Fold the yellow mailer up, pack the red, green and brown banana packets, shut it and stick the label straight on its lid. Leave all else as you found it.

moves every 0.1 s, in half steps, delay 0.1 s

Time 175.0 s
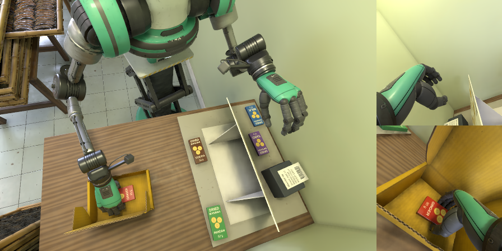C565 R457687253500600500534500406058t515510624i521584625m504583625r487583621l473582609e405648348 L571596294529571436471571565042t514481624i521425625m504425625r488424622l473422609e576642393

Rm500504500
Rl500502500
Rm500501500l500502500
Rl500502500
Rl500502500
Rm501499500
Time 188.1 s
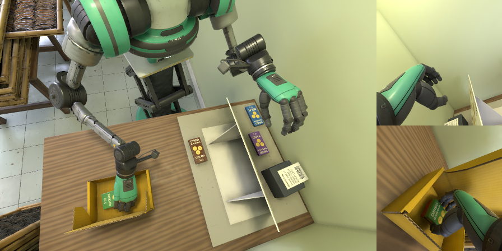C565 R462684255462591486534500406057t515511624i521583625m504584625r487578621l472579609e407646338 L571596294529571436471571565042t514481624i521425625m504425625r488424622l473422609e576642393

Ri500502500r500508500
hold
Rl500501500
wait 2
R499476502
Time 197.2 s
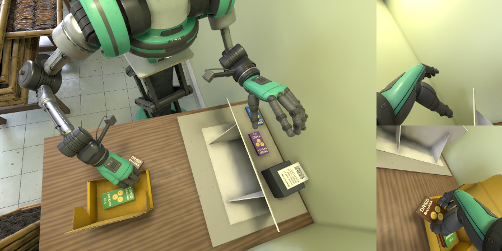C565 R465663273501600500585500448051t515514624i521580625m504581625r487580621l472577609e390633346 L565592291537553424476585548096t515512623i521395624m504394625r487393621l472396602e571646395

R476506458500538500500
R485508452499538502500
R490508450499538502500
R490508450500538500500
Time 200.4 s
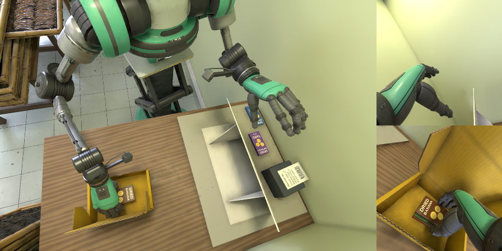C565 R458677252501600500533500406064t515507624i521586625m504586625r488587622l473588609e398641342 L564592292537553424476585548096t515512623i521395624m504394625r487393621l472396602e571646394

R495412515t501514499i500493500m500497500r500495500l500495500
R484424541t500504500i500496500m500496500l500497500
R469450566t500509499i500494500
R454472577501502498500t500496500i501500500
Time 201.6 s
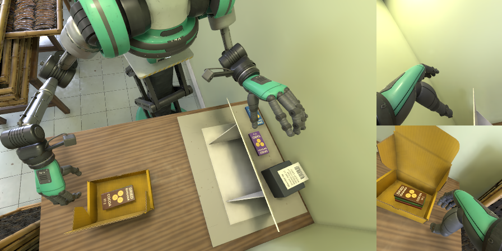C565 R428660261518598503515500401051t515514624i521580625m504581625r488581622l473583610e394642361 L564592291537553424476585548096t515512623i521395624m504394625r487393621l472396602e571646394

hold
R502500501
hold
R503500499 B500500499
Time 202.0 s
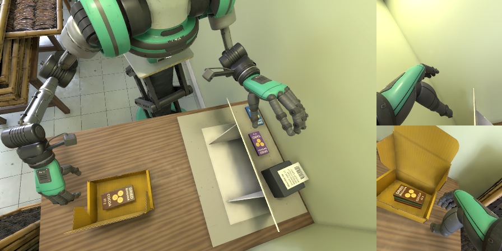C565 R428660262517598502515500401051t515514624i521580625m504581625r488581622l473583610e394642361 L564592292537553424476585548096t515512623i521395624m504394625r487393621l472396602e571646394

R505498498 B500500498
R510498497500498500500 B500499497
R512500496 B499499495
R515500494500498500500 B499499494
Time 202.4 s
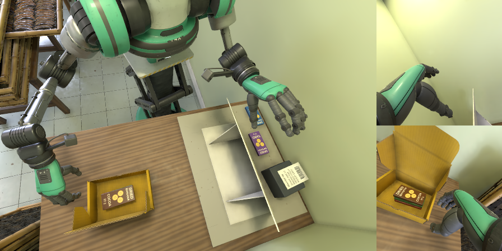C565 R428659261517598502515500401051t515514624i521580625m504581625r488581622l473583610e394642361 L564592291536553424477585548096t515512623i521395624m504394625r487393621l472396602e571646394

R516500495500496500500 B499499493
R521500494500496500500 B499498491
R524500491500496500500 B499498489
R527498490500496500500 B499498489
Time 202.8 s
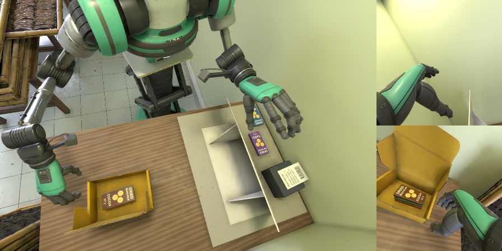C565 R428660262517598502515500401051t515514624i521580625m504581625r488581622l473583610e392642360 L560592289535553423478585549096t515512623i521395624m504394625r487393621l472396602e570646392

R529498489500494500500 B498498488
R533498490500494500500 B498498486
R536498489501494498500 B498497485
R540500488501494498500 B498497484
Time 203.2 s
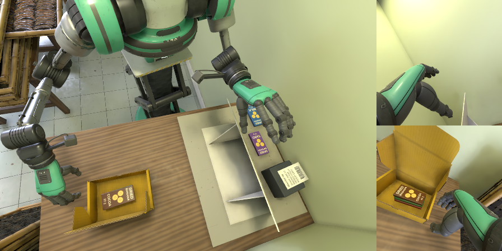C565 R428659262517599503515500401051t515514624i521580625m504581625r488581622l473583610e390641360 L555592287532553422480585549096t515512623i521395624m504394625r487393621l472396602e568646389

R541500486498494499500 B498497483
R542500487498494499500 B498497481
R545498486500492500500 B498497481
R548498485500492500500 B498497480
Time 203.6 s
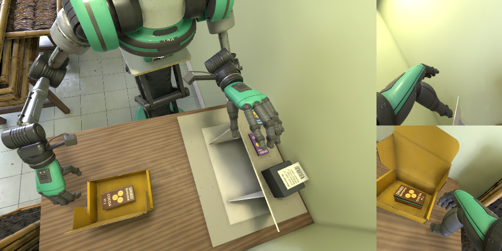C565 R428660262518598502515500401051t515514624i521580625m504581625r488581622l473583610e387641359 L547592283527553420482585550096t515512623i521395624m504394625r487393621l472396602e566646385

R550500483500492500500e501490466 B497496479
R552500484500492500500e502490465 B497496478
R550500483500490500500e503492465 B497496478
R553498482499490497500 B497496477
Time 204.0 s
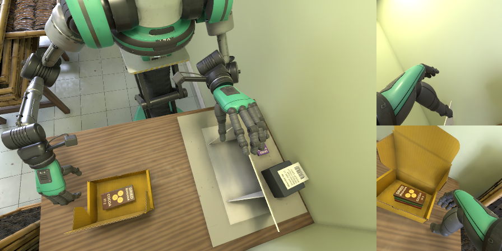C565 R428660262517599503515500401051t515514624i521580625m504581625r488581622l473583610e382639358 L539592280523553419485585551096t515512623i521395624m504394625r487393621l472396602e563646380

R557496481499490497500 B497496477
R557500481500492500500 B497496476
R559500482500492500500 B497496476
R559498482498490499500 B497496475
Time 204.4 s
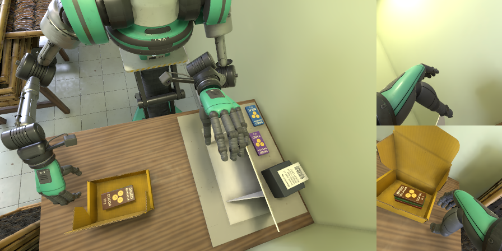C565 R428660262517598503514500401051t515514624i521580625m504581625r488581622l473583610e379638357 L527592277517553417489585552096t515512623i521395624m504394625r487393621l472396602e559646375

R559498482498490499500 B497496475
R560498480500490500500 B497495475
R560500480500490500500 B497495475
R560498480498490499500 B497496474
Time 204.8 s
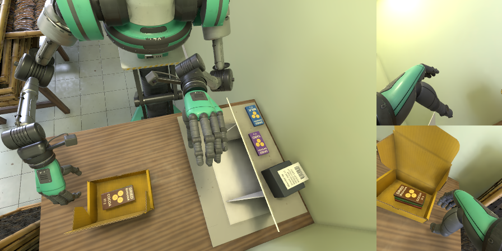C565 R427659262517599503514500401051t515514624i521580625m504581625r488581622l473583610e378638356 L515592274510553416493585553096t515512623i521395624m504394625r487393621l472396602e555646370

R559500482499490497500 B497496474
R559498482500490500500 B497496475
R559498482500490500500 B497496476
R558498480498490499500 B497496476
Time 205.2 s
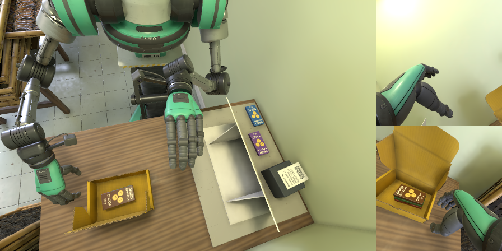C565 R427660262517599503514500401051t515514624i521580625m504581625r488581622l473583610e379640356 L503592273504553416497585553096t515512623i521395624m504394625r487393621l472396602e550646365

R557498481498490499500 B497495476
R557498481500490500500 B497495476
R555498483500492500500 B497496476
R553500482500492500500 B497497477
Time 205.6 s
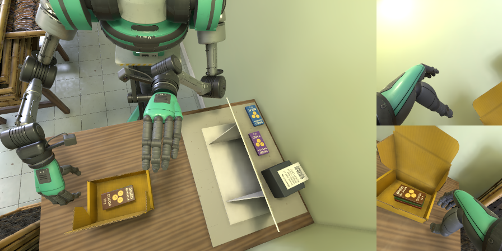C565 R427660262517598503514500401051t515514624i521580625m504581625r488581622l473583610e380640357 L491592272498553416501585553096t515512623i521395624m504394625r487393621l472396602e545646361

R552500484498492499500 B497496478
R552498484498492499500 B498496479
R548498485500492500500 B498496480
R546498484500492500500 B498497480
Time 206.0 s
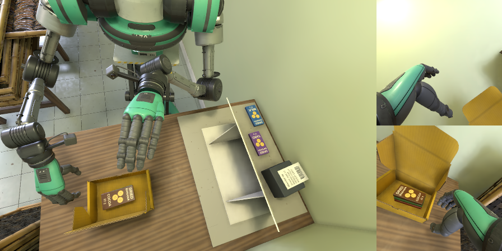C565 R427659262517598502514500401051t515514624i521580625m504581625r488581622l473583610e381641358 L481592272492553416505585553096t515512623i521395624m504394625r487393621l472396602e540646357

R545500486500492500500 B497497481
R542498489498494499500 B498497482
R540498488498494499500 B498497484
R536500489500494500500 B498497485
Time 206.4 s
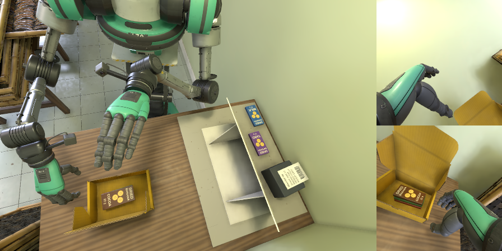C565 R426659262517599502514500401051t515514624i521580625m504581625r488581622l473583610e383640358 L473592273488553416507585553096t515512623i521395624m504394625r487393621l472396602e536646354

R532500488500494500500 B498498486
R531498489500494500500 B499498486
R529498491500496500500 B499498487
R526498492500496500500 B498498489
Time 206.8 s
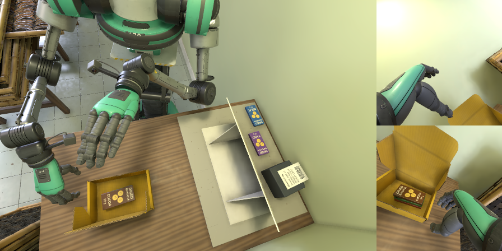C565 R426659262517599502514500401051t515514624i521580625m504581625r488581622l473583610e384640359 L466592273484553417510585553096t515512623i521395624m504394625r487393621l472396602e533646352

R522500493 B498498491
R519498494498496499500 B499498492
R516498495 B500499493
R512502496500498500500 B500499494
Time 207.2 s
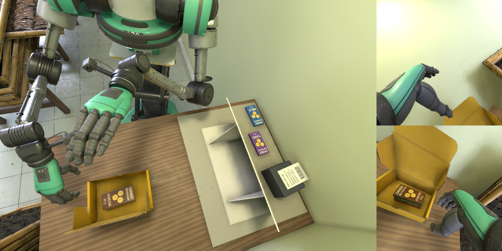C565 R426659262517598502514499401051t515514624i521580625m504581625r488581622l473583610e385639360 L461592274482553417511585552096t515512623i521395624m504394625r487393621l472396602e530646351

R510502495 B499499496
B499500498
R502498501 L499498502498500499500
hold
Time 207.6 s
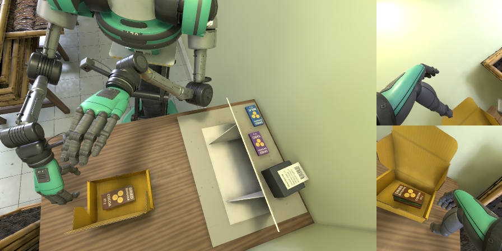C565 R426660262517598502513500401051t515514624i521580625m504581625r488581622l473583610e385639360 L460592274481553418512585552096t515512623i521395624m504394625r487393621l472396602e529646351

hold
R500500500
hold
hold
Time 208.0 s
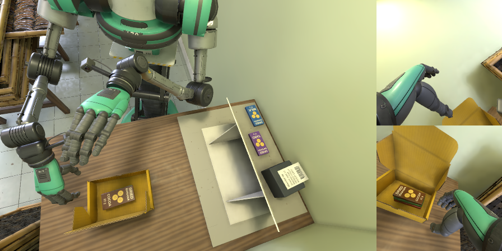C565 R426660262517598502513500401051t515514624i521580625m504581625r488581622l473583610e385639360 L460592274481553417512585552096t515512623i521395624m504394625r487393621l472396602e530646351

L501500503
hold
hold
hold
R502508475 L510532476500494500500
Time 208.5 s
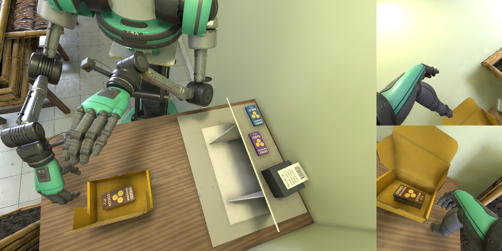C565 R426660262517598502513500401051t515514624i521580625m504581625r488581622l473583610e385639360 L460592275481553417512585552096t515512623i521395624m504394625r487393621l472396602e530646351

R507514449500498500500 L520566454497490501500
R509518437 L524582441497486501500
R507518441500498500500 L524582441497486501500
R504510463 L522580442498488499500e506512521
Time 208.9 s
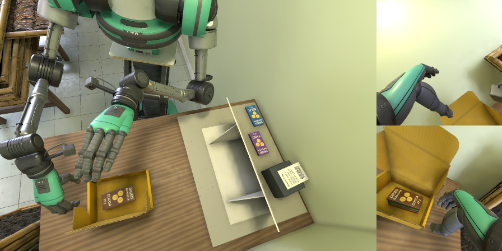C565 R427662254517598503514500401051t515514624i521580625m504581625r488581622l473583610e390636354 L464603267486552416508585551096t515512623i521395624m504394625r487393621l472396602e532649355

L522578442496488499500e503510516
L523574440494488500500e494508511
L522572436493492502500e490506505
L518568428491496501500e500492487
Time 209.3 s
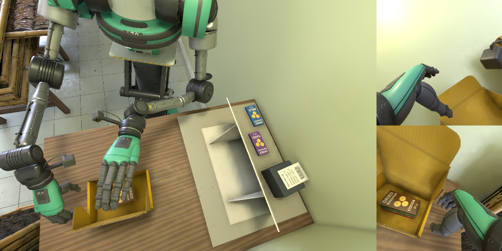C565 R428664249517598503515500401051t515514624i521580625m504581625r488581622l473583610e392633351 L469620253494550413504587550096t515512623i521395624m504394625r487393621l472396602e532652359

L516562429489498501500e507482475
L511536455
L505512485
hold
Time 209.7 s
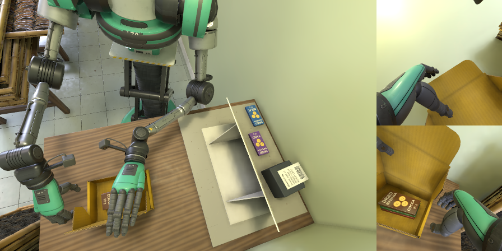C565 R428664249517598502515500401051t515514624i521580625m504581625r488581622l473583610e392633351 L472632240496544411502590544096t515512623i521395624m504394625r487393621l472396602e532650356

hold
hold
hold
R511520504
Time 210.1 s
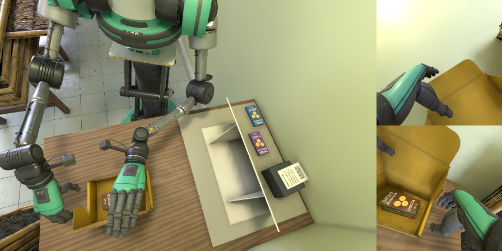C565 R427664249517598502515500401051t515514624i521580625m504581625r488581622l473583610e392633351 L472632240496544410502590544096t515512623i521395624m504394625r487393621l472396602e532650356

R521538507500502500500
R518536508 L499498502
R509522503 L499500502
R504514501 L499510502
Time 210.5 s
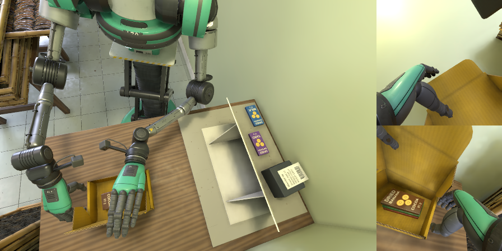C565 R430669250517598502514500401051t515514624i521580625m504581625r488581622l473583610e394636353 L472632240496544411502590544096t515512623i521395624m504394625r487393621l472396602e532650356

R500512500 L497520501498502499500
R500514500 L496524507496502501500
R500518500 L495522513496500501500
R499518502 L493516521493500502500
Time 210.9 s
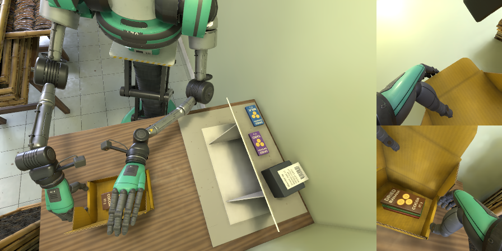C565 R431671250518598502514500401052t516513624i521580625m504581625r488581622l473583610e394636353 L472635241495543410502590543096t515512623i521395624m504394625r487393621l472396602e532650357

Rt498500501 L492514525491500501500
L493516527494500500500
L493518525
L494522523i500505502
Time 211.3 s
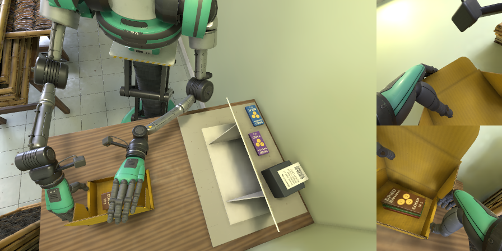C565 R431671250518598503514500401051t516514624i521580625m504581625r488581622l473583610e395636353 L470637246495538407502593538096t515512623i521391623m504394625r487393621l472396602e532653361

Rt497499500 L495526521501500498500i500507503
L496532518i500509504l501501501
L497538514i499512504
L500544513509500499500i499514505l501502501
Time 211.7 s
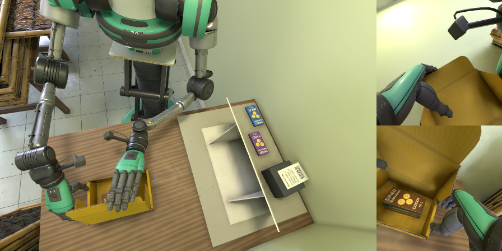C565 R431671250518598503514500401051t516515624i521580625m504581625r488581622l473583610e395636353 L469639252495536407502593536096t515512623i522386621m504394625r487393621l472394601e533655365

Rt497497500 L501548515513500498500i499517506l500502501
L503546516519500500500i499518507
Rt497496500 L506532519521498501500i498513504
L506524519528498499500i498506501e507506517
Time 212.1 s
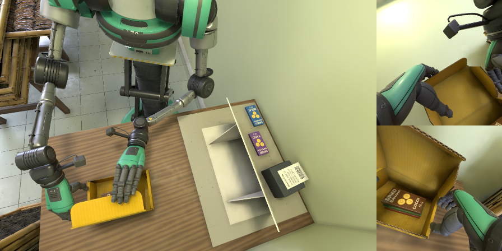C565 R431671250518598503514500401051t516514624i521580625m504581625r488581622l473583610e395636353 L468646257494541409503591541096t515512623i522399626m504394625r487393621l473399604e534656369

R499518502 L505522516535498497500i498504501l499497498
Rt496498501 L506520506539500497500i498503501
L508518496541500497500i498501500
L508516490543498498500i498501500
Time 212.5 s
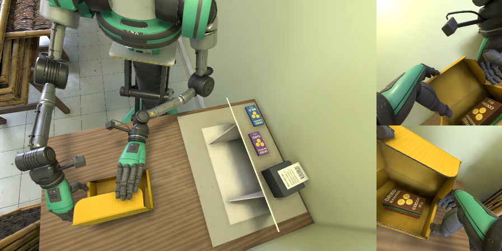C565 R431671250518598503514500401052t516513624i521580625m504581625r488581622l473583610e395636352 L469650261495560420504580560096t515512623i522399626m504394625r487393621l473399604e535657371

L506516489540498499500i498502500
L503514492528500499500i498501500m500503501
L501504496511500499500i499499500m500507502
Rt496498500 L499472504496502501500i501496499m500509502e508496494
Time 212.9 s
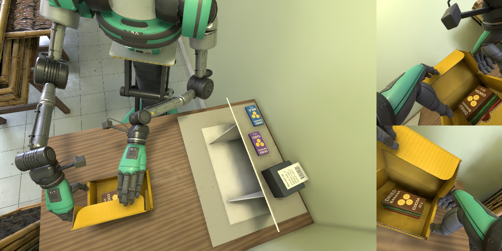C565 R431671250518598503514500401052t515513625i521580625m504581625r488581622l473583610e395636352 L470652261496577436504564576096t515512623i520400626m504387624r487393621l473399604e533655366

L498438506487502502500i502496499m500510502e511494491
Rt496498499 L503418491498504499500i502497499m500507501
L507420475515508499500i501496499m500501500
L507438468528510497500i500498499m500497499
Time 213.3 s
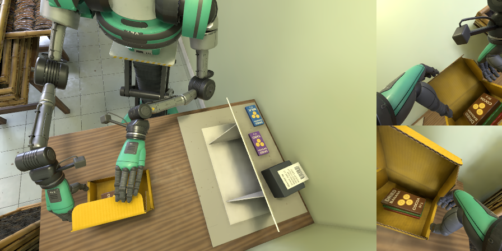C565 R431671250518598503514500401052t515513625i521580625m504581625r488581622l473583610e395636352 L470641261495575434505567574096t515512623i521396625m504397626r487393621l473399604e535654363

Rt497498500 L504462470535508495500
Ri500501500 L502474469537508496500m500497500
L502482469537508496500e490442435
L501496466538508494500e500436437
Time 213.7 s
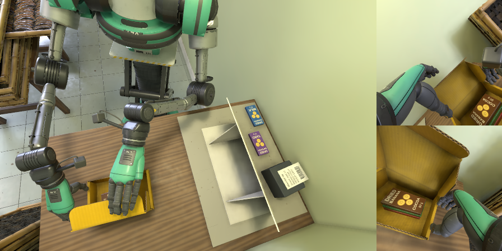C565 R431671250518598503514500401052t515513624i521580625m504581625r488581622l473583610e395636352 L471632256494588453512547587096t515512623i521394624m504394625r487393621l473399604e531645349

L502510465538506494500e492440444
L500520464538506494500e489440452
Rt497499501 L499524466538506494500e493432453
L498534474536504493500e492438461
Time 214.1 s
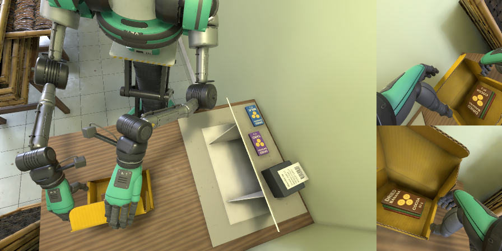C565 R431671250518598503514500401053t515513624i521580625m504581625r488581622l473583610e395636352 L471634250496598480519520596096t515512623i521394624m504393625r487393621l473399604e530632337

L498542487534502495500
L498528495522500497500
L499510497
hold
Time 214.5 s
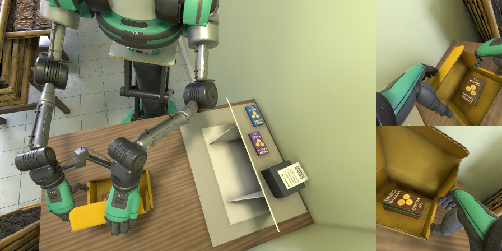C565 R431671250518598503514500401053t515513625i521580625m504581625r488581622l473583610e395636352 L471640248500600504521496598096t515512623i521394624m504393625r487393621l473399604e526622331

Rt497500500 L501502498
hold
hold
L499502496
L498504493
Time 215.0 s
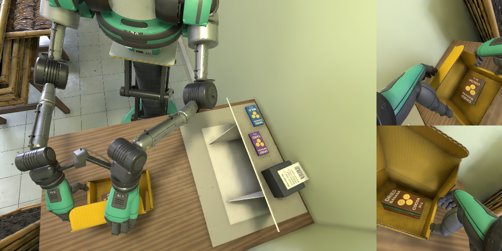C565 R431671250518598503514500401052t515513625i521580625m504581625r488581622l473583610e395636352 L471641248500600504521496598096t515512623i521394624m504393625r487393621l473398604e526622331

hold
hold
Rt497500499
hold
hold
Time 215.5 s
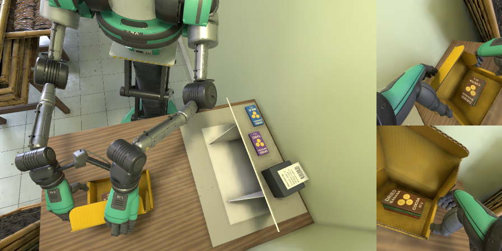C565 R431671250518598503514501401052t515513624i521580625m504581625r488581622l473583610e395636352 L471641247500600503521497598096t515512623i521394624m504393625r487393621l473398604e526622331

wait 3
Rt497500501
L498502506
Ri500500501 L493502525504500499500
L488502540507500498500
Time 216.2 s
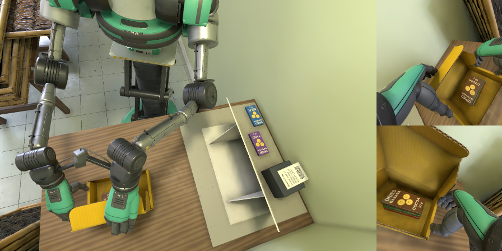C565 R431671250518598503514500401053t515513624i521581625m504581625r488581622l473583610e395636353 L471641249501600504521496598096t515512623i521394624m504393625r487393621l473398603e526622331

Rt497501500i500499500 L487502544510500497500e515500501
L487504544511502498500i500501501e516494497
L488508542516502497500e506498500
L486514542518500496500i501503501e498500499
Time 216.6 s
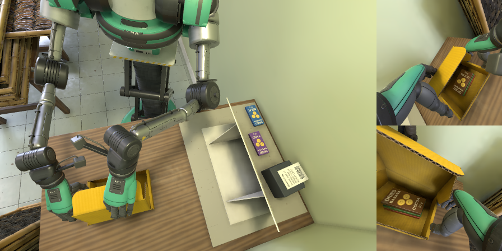C565 R431671250518598503514500401052t515513624i521580625m504581625r488581622l473583610e395636352 L469641259502599510521489597096t515512623i521392623m504393625r487393621l473398603e529623332

L485520539518500496500e501494498
L487522532518500496500t500498501i501507502m500502500r500503500l499499500e501492496
L491522520516500497500i501506502e496496499
L494520511511500498500t500496501i500506502m500505500r500505500l500502501
